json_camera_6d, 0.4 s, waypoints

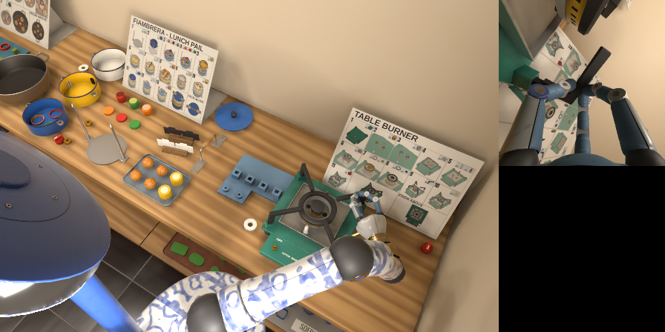R 345 95 1267, -20 -78 59, -4 -60 -80, 8, tips 0 -18 146, 4 7 143, -7 7 143. Base. Camera 2079, 1 -58 -81
{"arm": {"position": [0.345, 0.095, 1.267], "rotation": [-0.978, 0.188, -0.090, -0.042, -0.600, -0.799], "gripper": 0.008, "thumb": [0.000, -0.018, 0.146], "index": [0.004, 0.007, 0.143], "middle": [-0.007, 0.007, 0.143]}, "base": [0.000, 0.000, 0.000]}

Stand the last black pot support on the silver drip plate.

{"arm": {"position": [0.345, 0.102, 1.276], "rotation": [-0.978, 0.187, -0.090, -0.042, -0.600, -0.799], "gripper": 0.008, "thumb": [0.000, 0.006, 0.132], "index": [-0.015, -0.009, 0.127], "middle": [0.011, -0.007, 0.129]}, "base": [0.000, 0.000, 0.000]}
